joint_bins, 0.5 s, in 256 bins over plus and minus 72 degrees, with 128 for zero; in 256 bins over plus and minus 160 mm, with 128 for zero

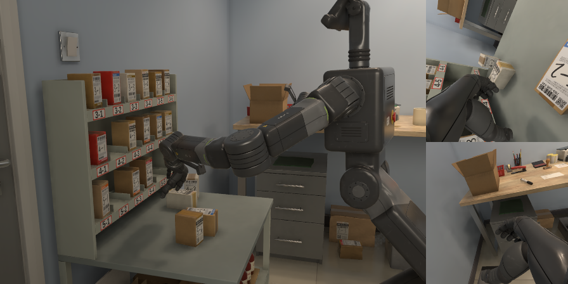R joints 10 44 0 134 -2 -100 118, 449 -420 961, 77 0 -64, 0 -100 0, 75, tips 15 2 124, 21 92 125, 4 92 125, -13 92 122, -27 90 109. L joints 50 62 -54 89 98 -47 -81, 537 316 822, 46 7 -88, -15 99 0, 75, tips 15 -1 124, 21 -91 125, 3 -91 125, -12 -92 121, -28 -93 108. Torso joints 264. Base. Camera -238 1318 1237, 51 -84 -19, -86 -52 -1

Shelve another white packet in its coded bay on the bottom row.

128 128 128 128 128 128 128 200 128 128 128 128 128 128 128 128 128 128 128 128 128 128 128 128 128 128 128 128 128 128 200 128 128 128 128 128 128 128 128 128 128 128 128 128 128 128 128 152 31 128
